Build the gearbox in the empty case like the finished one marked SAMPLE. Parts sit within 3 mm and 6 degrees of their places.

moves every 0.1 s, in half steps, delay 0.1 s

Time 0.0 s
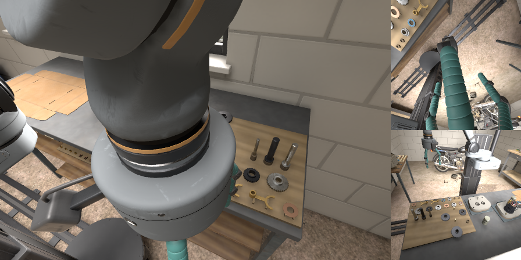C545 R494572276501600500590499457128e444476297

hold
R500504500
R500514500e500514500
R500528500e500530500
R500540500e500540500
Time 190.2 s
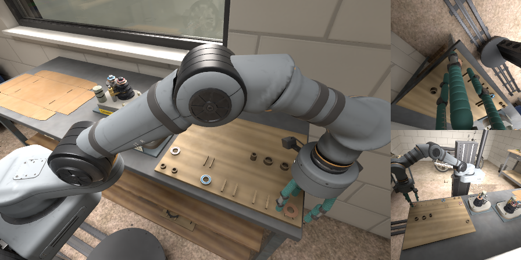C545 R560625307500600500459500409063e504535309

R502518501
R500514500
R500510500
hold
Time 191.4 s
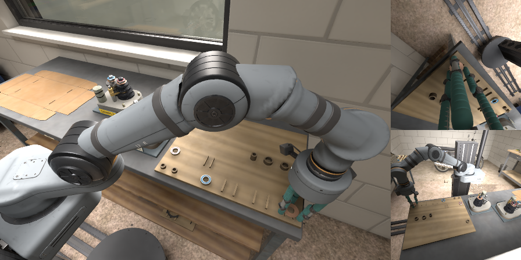C545 R560630307500600500458500409038e505537309

hold
hold
hold
R496476502
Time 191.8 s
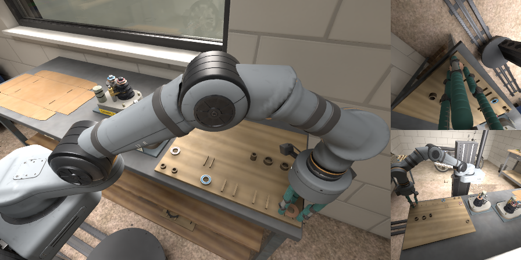C545 R560630307500600500458500409038e505537309

R488454509
R466452526
R442460543500502500500
R428468555499504502500
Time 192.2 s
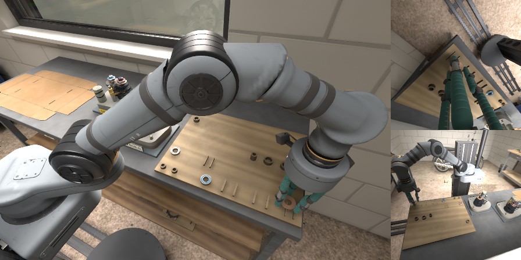C545 R556622311501600500458501409038e501531311

R420472562
R417474563499502502500
R417474563499504502500
R416474564
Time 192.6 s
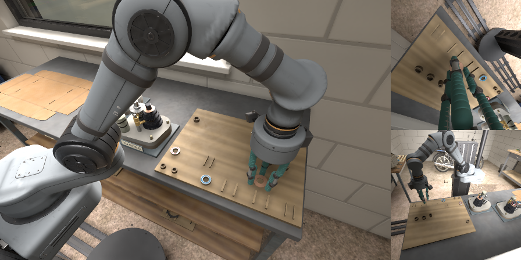C545 R538616324501600500456501410038e487517321

R418476565501502503500
R418476565501504503500e433466528
R416474564
R417474563501502503500
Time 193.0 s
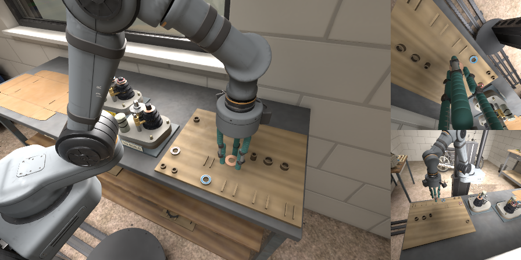C545 R520610337501600500454500411038e471508328

R418476565501504503500
R418476565
R418474565499504502500
R418474565
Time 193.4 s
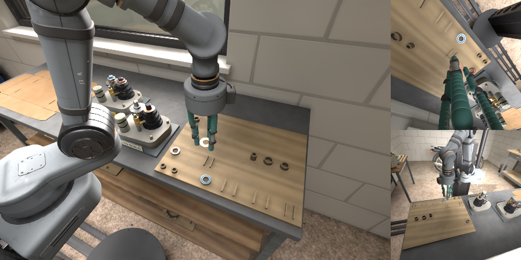C545 R502605351501600500452501412038e454503334

R418476565499502502500
R419476564501502503500
R419476564501504503500
R419474564
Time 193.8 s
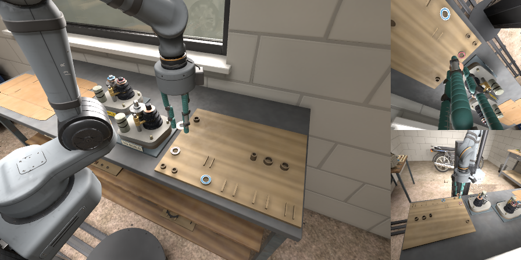C545 R483599365501600500450500413038e439501338

R419476564499502502500
R418478565499504502500
R418480565
R418486565502502501500
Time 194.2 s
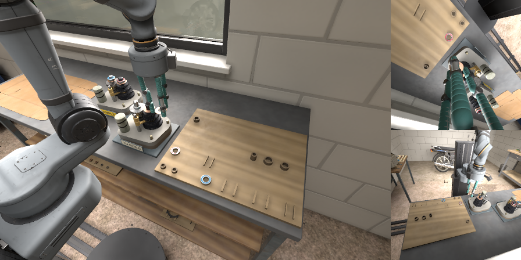C545 R465594379500600499448500415038e427501341

R416492564502502501500
R420494562500504500500
R426498559
R447506543502502501500
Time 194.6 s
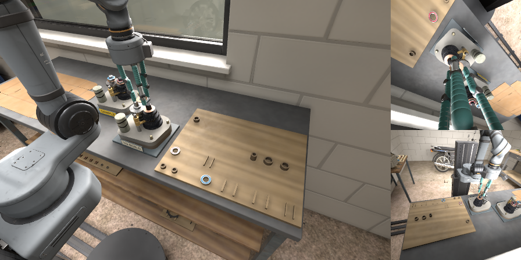C545 R447592393501600499446500416038e418501345

R469512526
R487514511
R496512502
R500508500
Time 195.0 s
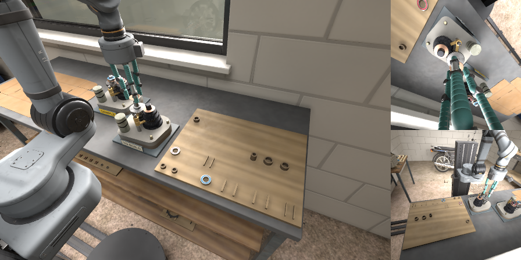C545 R441595398500600500445500416038e416501349

R500504500
hold
hold
hold
R500508500
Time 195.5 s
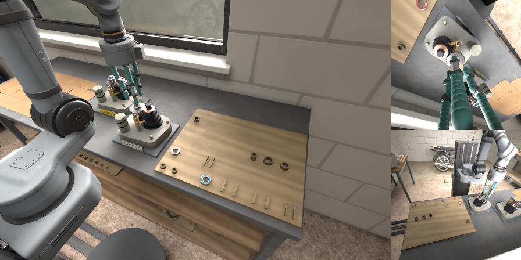C545 R441596398500600500445500416038e416501349

R498518499
R498520499
R500518500
R500520500
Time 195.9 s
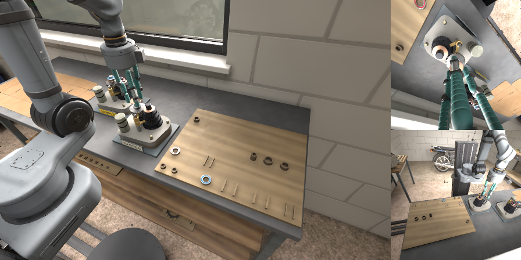C545 R441599398500600500445500416038e416501350

R500520500
R500518500
R500514500
R500508500
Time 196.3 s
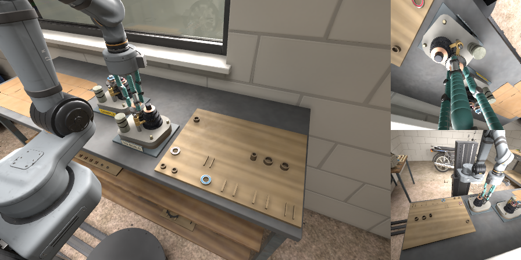C545 R441603397500600500445500416038e417501352

hold
hold
R500500500500500500510
hold
hold
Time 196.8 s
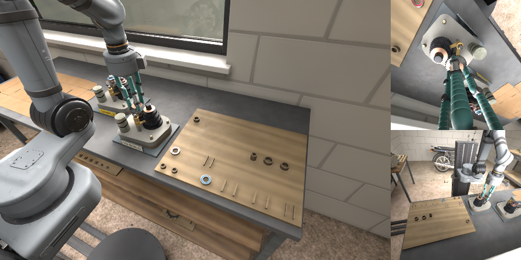C545 R441604398500600500445500416039e417501352

hold
hold
hold
R500476500
R503450499500500500511
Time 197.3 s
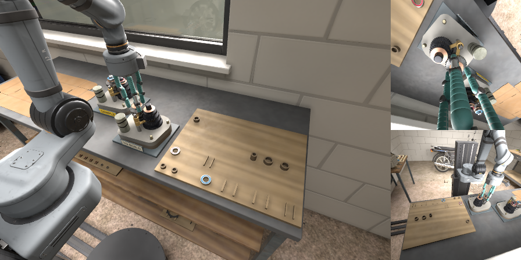C545 R441604398500600500445500416048e417501352

R510440492
R521448480
R544470461
R562494441
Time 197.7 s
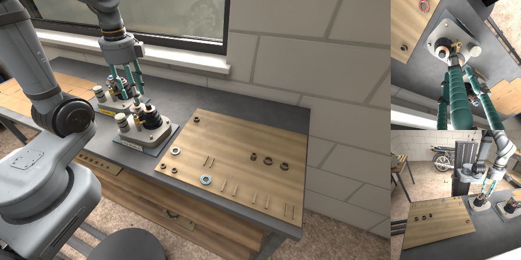C545 R443593395500600501445501416059e416501346

R572508429
R575516428
R570536432
R561556439
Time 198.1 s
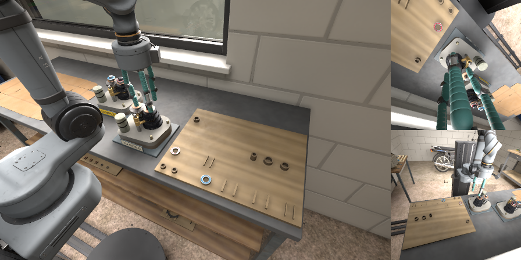C545 R458593381500600501445501416059e420501340

R555570446
R549578452
R544582456500500500500
R539578461
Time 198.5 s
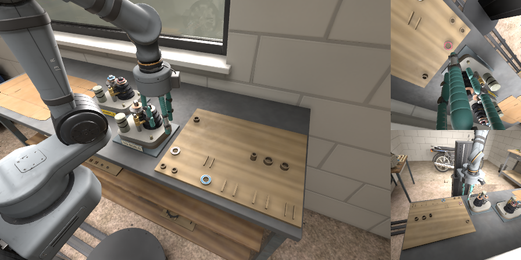C545 R470608370500600500445500416059e431501342

R528560472
R516542484
R506526494
R501516498
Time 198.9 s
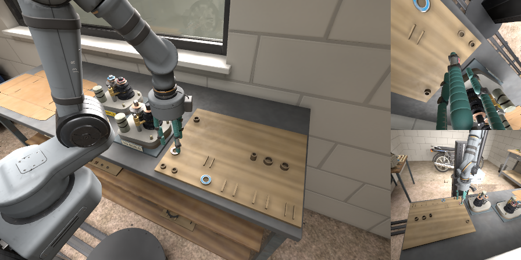C545 R477622363499600500445500416059e445503345

R502508501
R502504501
hold
hold
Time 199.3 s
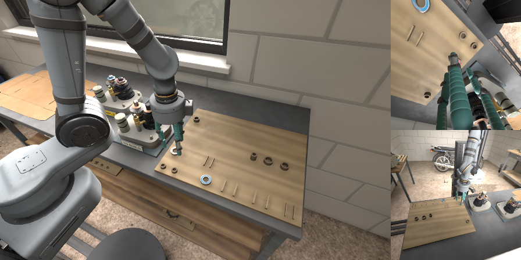C545 R477624363500600500445500416059e447503346

R497514501500500500488
R496526502
R497526501
R500520500
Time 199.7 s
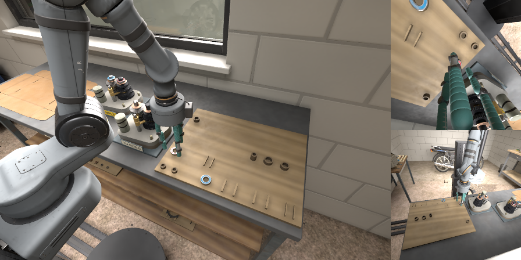C545 R477627363500600500445500416054e449504348

R500514500
R500508500
R500504500
hold
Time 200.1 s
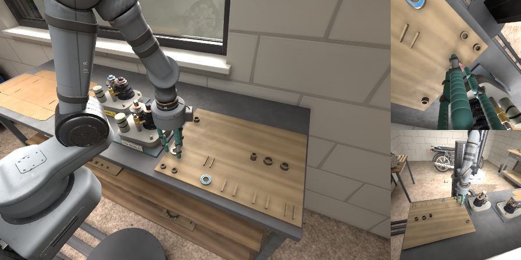C545 R477630363500600500445500416047e452505349

hold
R500500500500500500477
hold
hold
hold
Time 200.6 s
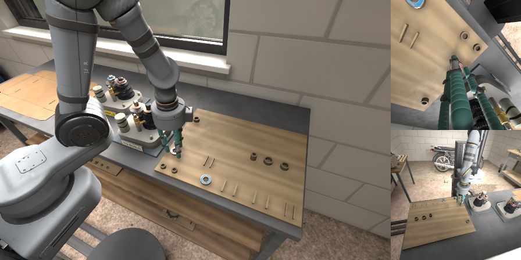C545 R477630363500600500445500416039e452505349

hold
hold
hold
hold
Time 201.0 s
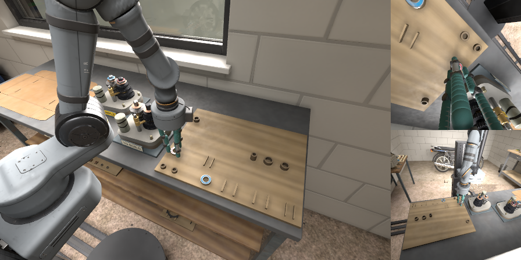C545 R477630363500600500445500416033e452505349

hold
hold
R498474503
R493446508
R480426523500498500500
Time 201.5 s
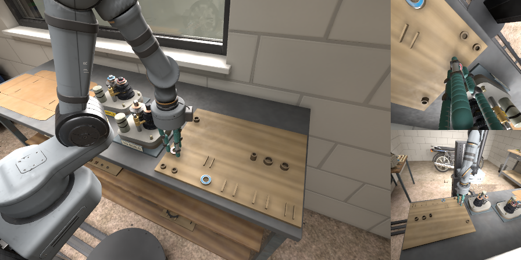C545 R477628363500600500445500416033e450505348

R468416539
R462412549498498499500
R457412554500496500500e438496480
R456414555499496502500
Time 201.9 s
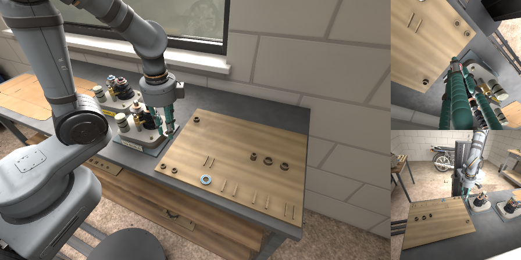C545 R471611371501600500446501416033e432501343

R456420555
R449438563499498502500
R444460567499496502500
R455484557
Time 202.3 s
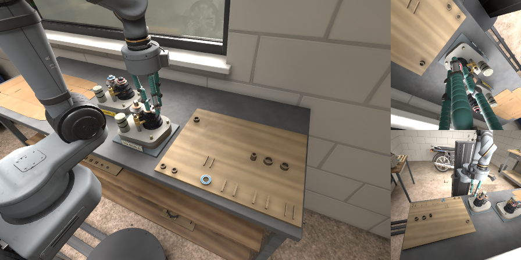C545 R461594383501600500448500414033e423501342

R471502538
R486510520
R494510506
R497508501
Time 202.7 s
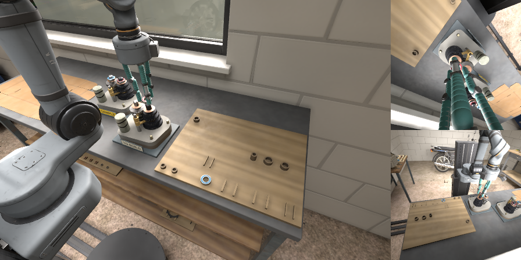C545 R453593391500600499449499414033e422501346

R500504500
R500502500
R500502500
hold
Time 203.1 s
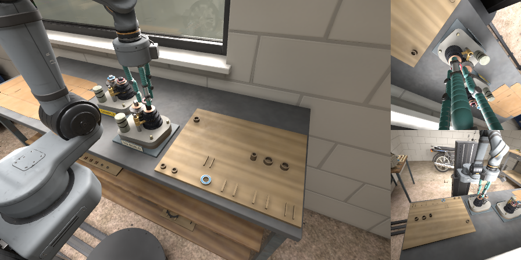C545 R453594392500600500449500414033e422501346

hold
hold
R501510498
R503520499
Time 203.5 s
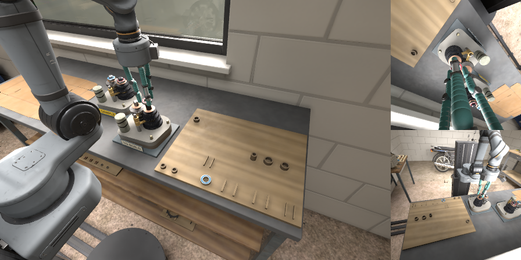C545 R453594392500600500449500414033e422501347

R502524501
R500522500
R500522500503500499500
R500520500
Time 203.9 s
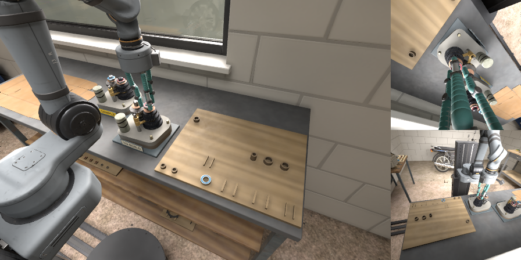C545 R453600392500600500449500414033e423501348

R500512500
hold
hold
R500502500498500499510
hold
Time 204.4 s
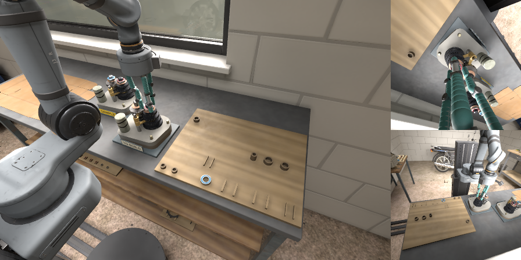C545 R453601392500600500449500414033e423501349

hold
hold
hold
hold
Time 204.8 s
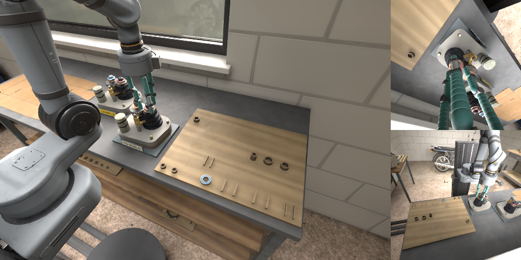C545 R453602392500600500449500414043e423501349

R500474500
R504450498500500500516
R515448483
R530466464
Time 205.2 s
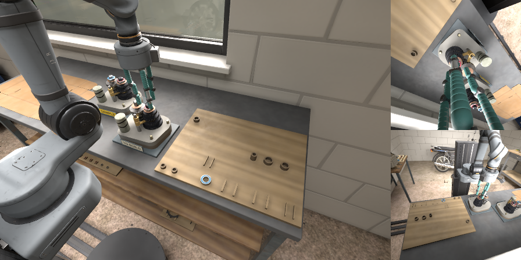C545 R454595391501600500449500414047e422501347

R550490443
R562514425
R566530418
R565538420500500500500
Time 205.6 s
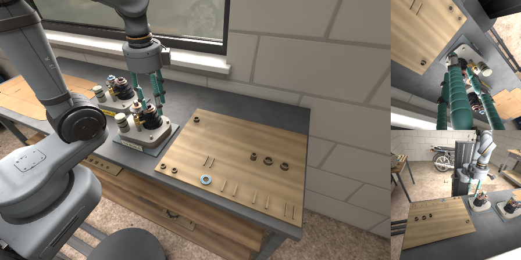C545 R465594378500600500449500414059e424501341

R564544422
R565546420
R564546422500500500500
R564546422
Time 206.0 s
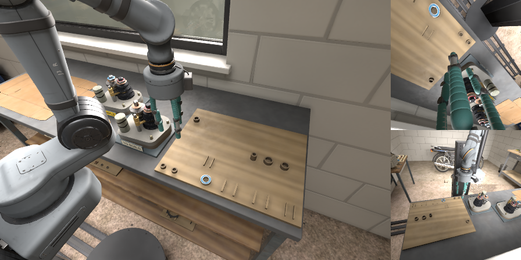C545 R480604361500600500449500414059e433501337

R564546422
R564544422
R563544424
R560542429
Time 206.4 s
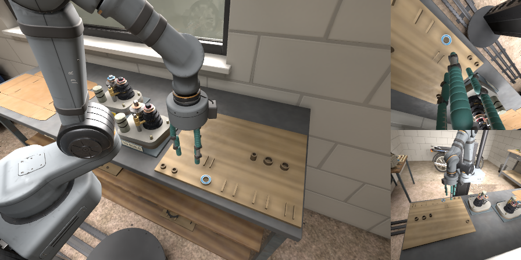C545 R494614343499600500450500414059e449502333

R546538446
R529532466
R515522486
R506514494
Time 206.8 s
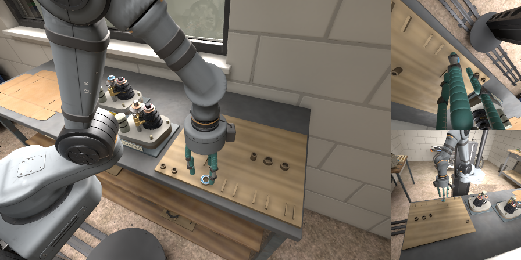C545 R503622333499600500449500414059e463505328

R501510498
hold
hold
hold
R500500500
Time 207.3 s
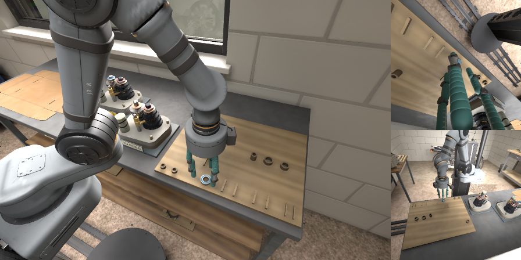C545 R503624333500600500449500414059e465506328

hold
R500508500500500500488
R499520497
R499528497
R501524498
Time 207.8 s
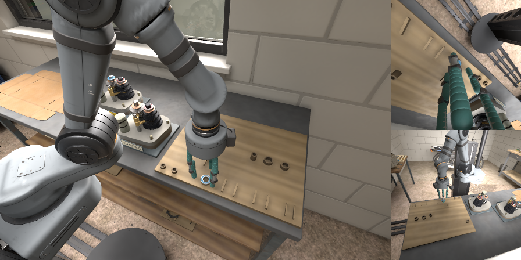C545 R503626332500600500449500414054e467506328

R500518500
R500512500
R500506500
R500502500
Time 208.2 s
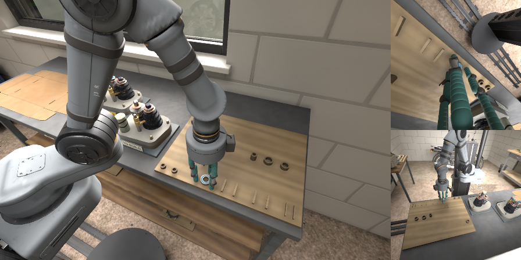C545 R503630332500600500449500414047e470508329

hold
R500500500500500500477
hold
R500500500
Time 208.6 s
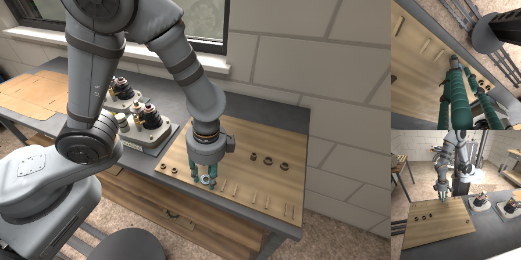C545 R503631332500600500449500414042e470508329

hold
hold
hold
hold
